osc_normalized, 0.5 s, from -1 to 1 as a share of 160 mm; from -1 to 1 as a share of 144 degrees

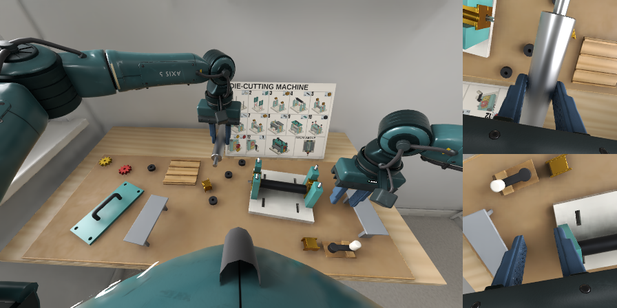R 344 -271 154, -1 1 -100, 14 99 1, 35. L 516 49 196, 0 1 -100, 9 100 1, 31. Base. Camera 111 3 539, 71 2 -71, 3 -100 0

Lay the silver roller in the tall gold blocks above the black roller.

[-0.044, -0.011, -0.051, 0.000, 0.000, 0.000, 0.37, -0.233, -0.674, 0.013, 0.001, -0.006, 0.303, 1.00, 0.000, 0.000, 0.000]
